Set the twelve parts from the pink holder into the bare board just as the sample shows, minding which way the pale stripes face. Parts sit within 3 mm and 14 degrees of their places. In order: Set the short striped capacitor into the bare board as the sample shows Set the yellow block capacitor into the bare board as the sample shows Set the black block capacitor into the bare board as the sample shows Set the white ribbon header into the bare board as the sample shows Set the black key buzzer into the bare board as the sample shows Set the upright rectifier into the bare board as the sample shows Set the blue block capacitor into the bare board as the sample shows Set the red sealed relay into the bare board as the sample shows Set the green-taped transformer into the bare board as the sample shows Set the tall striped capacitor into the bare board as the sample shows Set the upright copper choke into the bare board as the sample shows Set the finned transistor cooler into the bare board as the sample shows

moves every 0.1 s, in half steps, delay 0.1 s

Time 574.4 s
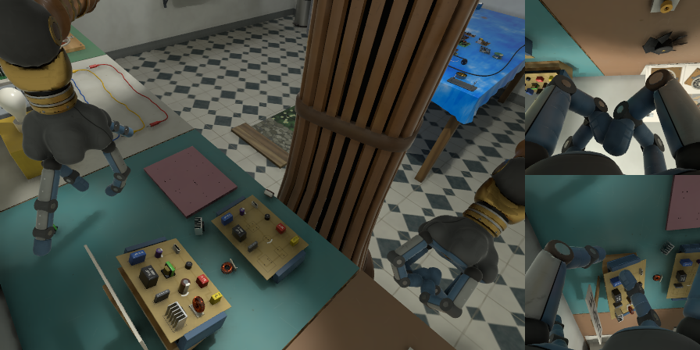C545 R429611347499600501599501488035t500473679i646500657m500527679r354500658e423539445 L573629303438563454578554469000t500505597i506495609m500487626r491504620e691547399

R403556521500486500500e505500545 Li502505417m500505399r495494403
R410568518498486501500e505502535 Li504503420m500502400r494494404
R416574516497486503500 Li502504417m500501398r499494403
R420580516499488503500 Li506503417m500500399r497494405
R427576516499490503500 Li500504419m500505399r495494403
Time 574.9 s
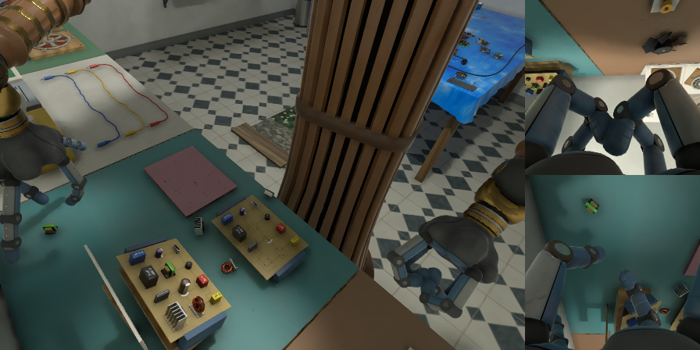C545 R402629352500600501600500503035t500473679i646500657m500527679r354500658e422538450 L573629303438563454578554469000t500505597i506495609m500487626r491504620e691547399

R439566513497490503500 Li504504418m500502400r494494404
R452554510499492503500 Li505503418m500501398r499494403
R466540507499496503500 Li502505419m500500399r497494405
R481526505499498503500 Li502504418m500505399r495494403
R494512502 Li503503420m500502400r494494404
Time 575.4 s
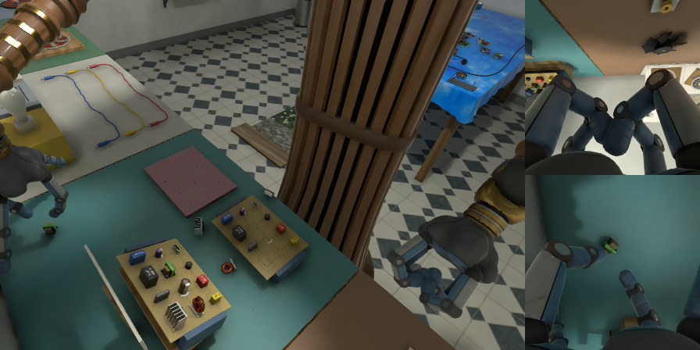C545 R387644356500600500599500510035t500473679i646500657m500527679r354500658e422539446 L573629303438563454578554469000t500505597i506495609m500487626r491504620e691547400

Li504505419m500501398r499494403
Li505504419m500500399r497494405
Li502505417m500505399r495494403
Li504503420m500502400r494494404
Li502504417m500501398r499494403
R508498499 Li506503418m500500399r497494405
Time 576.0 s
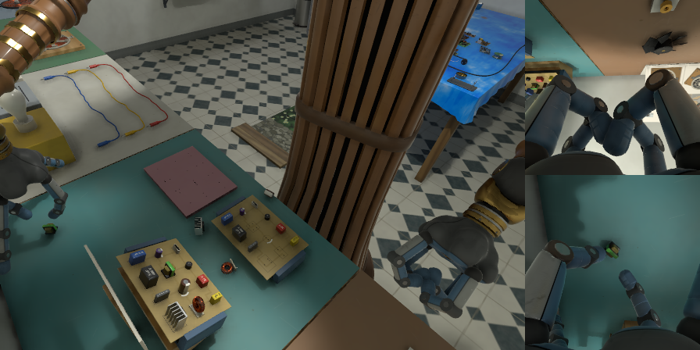C545 R386645356499600500599501510035t500473679i646500657m500527679r354500658e423539446 L573629303438563454578554469000t500505597i506495609m500487626r491504620e691547399

R511496500 Li500504419m500505399r495494403
R509496501 Li504504418m500502400r494494404
Li505503418m500501398r499494403
Li502505419m500500399r497494405
Li502504418m500505399r495494403
Li503503420m500502400r494494404
R502514499499498498500 Li504505419m500501398r499494403
